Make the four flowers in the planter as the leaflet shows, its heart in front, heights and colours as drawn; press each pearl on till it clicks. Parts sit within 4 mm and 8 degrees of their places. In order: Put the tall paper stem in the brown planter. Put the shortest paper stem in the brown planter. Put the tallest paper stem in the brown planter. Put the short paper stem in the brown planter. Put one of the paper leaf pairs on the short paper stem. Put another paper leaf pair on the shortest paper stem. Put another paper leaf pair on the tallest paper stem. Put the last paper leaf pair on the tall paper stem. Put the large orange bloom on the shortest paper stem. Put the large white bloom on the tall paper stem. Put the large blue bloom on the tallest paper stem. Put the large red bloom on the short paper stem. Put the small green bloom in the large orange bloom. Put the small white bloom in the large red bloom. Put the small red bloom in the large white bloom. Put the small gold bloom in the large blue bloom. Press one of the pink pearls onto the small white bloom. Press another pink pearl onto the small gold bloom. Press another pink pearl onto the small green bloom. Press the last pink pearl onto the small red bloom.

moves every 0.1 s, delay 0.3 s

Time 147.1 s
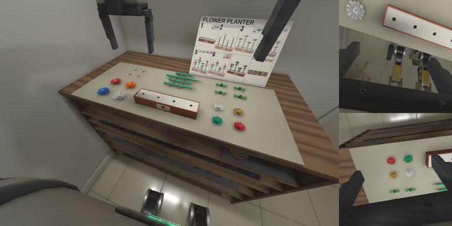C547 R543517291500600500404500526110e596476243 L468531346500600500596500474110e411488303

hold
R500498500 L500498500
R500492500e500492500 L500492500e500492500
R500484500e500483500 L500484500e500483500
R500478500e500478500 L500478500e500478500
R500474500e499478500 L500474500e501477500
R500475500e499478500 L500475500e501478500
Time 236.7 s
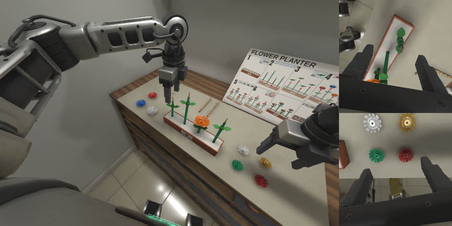C547 R574584283500600500588500452079e623520230 L496572341500600500544500590070e427522321

L471524521
L478531516
L486539511500501500500
L493545506
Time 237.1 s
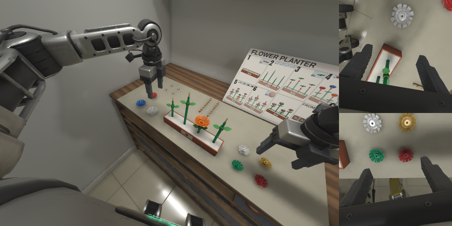C547 R574584283500600500588500452079e623520230 L479577354500600500545500590073e416526319

L497545502
L500540500
L500531500
L500520500
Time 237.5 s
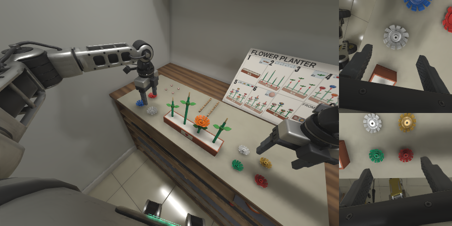C547 R574584283500600500588500452079e623520230 L472591359500600499545501589073e414533318

L500510500
hold
hold
L500500500
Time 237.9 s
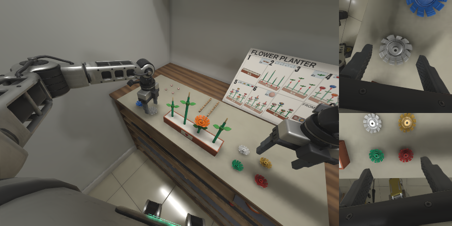C547 R574584283500600500588500452079e622520230 L472608359500600500545500589073e415539317

hold
L500503500
L500509500500499500500
L501511500
L501509500
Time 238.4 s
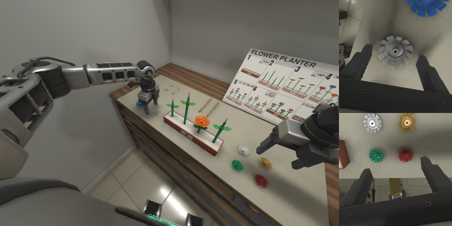C547 R574584283500600500588500452079e623520230 L472609359500600500545500589073e415539317

L500505500
hold
hold
L500500500500500500480
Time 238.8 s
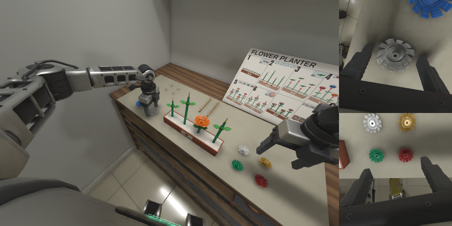C547 R574584283500600500588500452079e623520230 L472613359500600500545500589073e416541317

hold
hold
hold
L500498500
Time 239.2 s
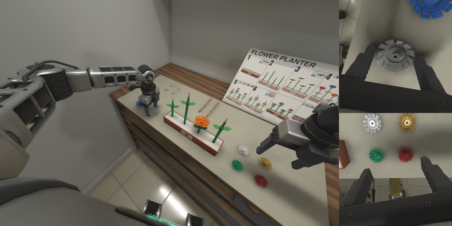C547 R574584283500600500588500452079e623520230 L472613359500600500545500589054e416541317

L500489500e497491500
L500476500
L500462500
L500452500
L500447500500499500500
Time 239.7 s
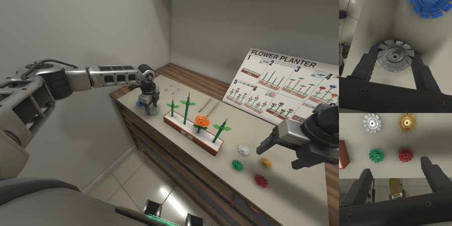C547 R574584283500600500588500452079e623520230 L472611359500600500545500589054e415540317

L500446500
L502448499
L503450498
L506454496
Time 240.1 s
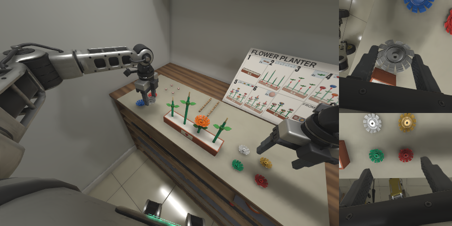C547 R574584283500600500588500452079e623520230 L472591359500600500544500590054e413531317

L510459493
L514466489
L518470487
L522475484
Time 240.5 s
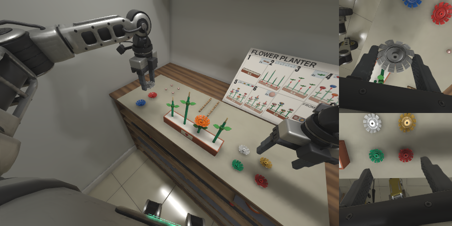C547 R574584283500600500588500452079e623520230 L473572359500600500544500590055e414522317

L526481481e516487503
L530487477e518487503
L534491475
L538496472
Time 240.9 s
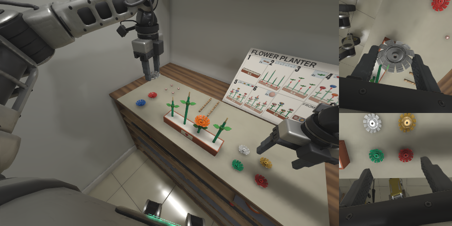C547 R574584283500600500588500452079e623520230 L480557354500600500544500590055e419516319

L541500470
L542502469
L543503468
L543504468
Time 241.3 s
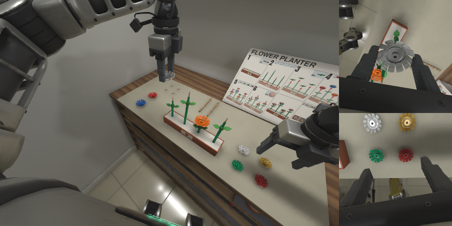C547 R574584283500600500588500452079e623520230 L496552342500600500544500590055e428512320

L543504468
L543503468
L543503468
L542504469
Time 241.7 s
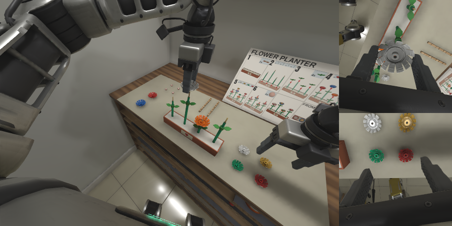C547 R574584283500600500588500452079e623520230 L514553327500600500544500590055e443511321

L539506471
L527514480
L513521490
L504520497
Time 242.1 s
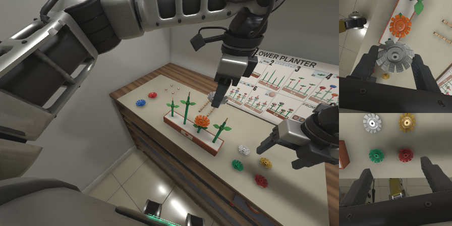C547 R574584283500600500588500452079e622520230 L533554313500600500544500590055e462510318

L501514499
L500507500500499500500
hold
hold
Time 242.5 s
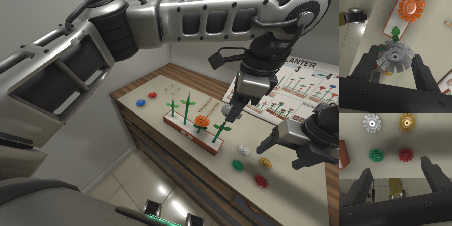C547 R574584283500600500588500452079e622520230 L540561307500600500544500590055e469513316

L500502500
L500505500
L500508501
L500509501
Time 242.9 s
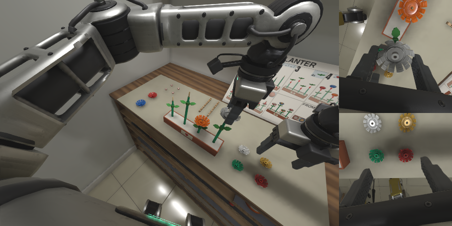C547 R574584283500600500588500452079e623520230 L541563307500600500543500590055e469514317

L500510500
L500511500
L500510500
L500507500
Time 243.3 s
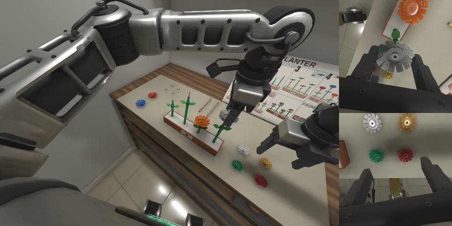C547 R574584283500600500588500452079e623520230 L541566308500600500543500590055e469515317

L500504500
hold
hold
hold
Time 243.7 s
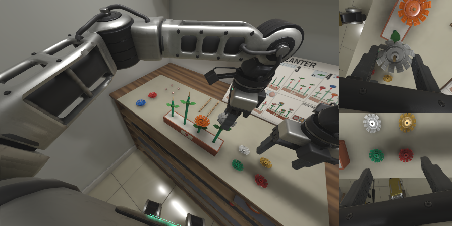C547 R574584283500600500588500452079e623520230 L541571308500600500543500590055e469517317

L500500500500500500512
hold
hold
hold
L500493500
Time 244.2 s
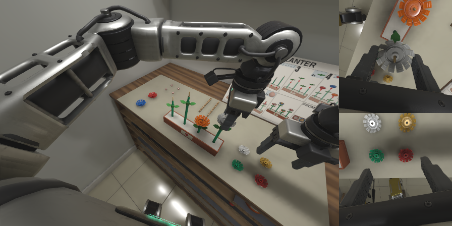C547 R574584283500600500588500452079e623520230 L541571308500600500543500590055e469518317

L500482500
L498472501
L494465504
L486473511
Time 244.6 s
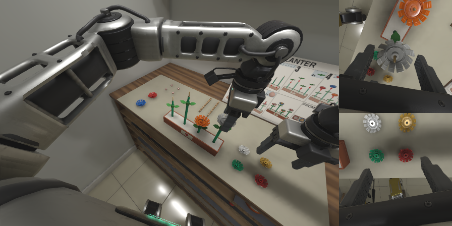C547 R574584283500600500588500452079e623520230 L540571308500600500543500590067e469517317

L475494519
L466512526
L462520529
L461523530500500500503
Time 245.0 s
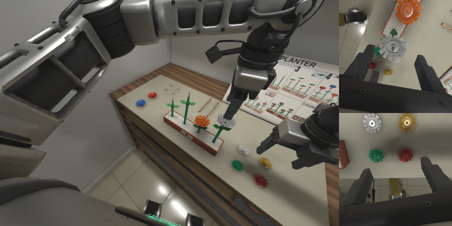C547 R574584283500600501588500452079e622520230 L538557310500600500543500590067e466511317

L460524530e460512506
L460524531e461511503
L460524530
L460524530
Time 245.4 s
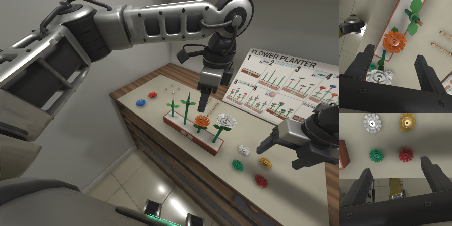C547 R574584283500600500588500452079e623520230 L522565322500600500543500590068e450516322

L460524530
L460523531
L460523531
L460523531500500500503
